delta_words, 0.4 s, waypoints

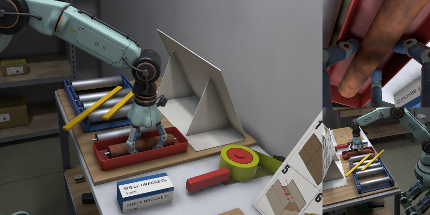R -14 553 768, 0 100 0, 43 0 -90, 54, tips 0 -36 147, 29 18 146, -29 18 146. Base. Camera 596, 3 48 88, 100 -7 0

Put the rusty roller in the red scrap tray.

R up 38 away 1 open 3t500500499i503500500m497500500 B500500500
